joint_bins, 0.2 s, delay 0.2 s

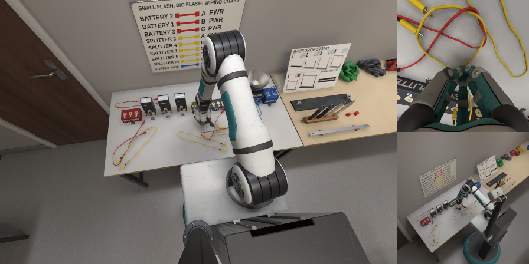R joints -7 58 106 0 16 -51, 526 62 806, 0 0 -100, 52 85 0, 3, tips 0 -9 149, 11 -3 149, 6 7 151, -6 8 152, -10 -3 152. Torso joints 816. Base. Camera 5 177 1741, 44 -7 -90, -17 -99 0

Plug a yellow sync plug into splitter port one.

128 134 124 128 126 128 0 128 128 128 128 128 128 128 128 128 128 128 128 128 128 128 128 128 128 128
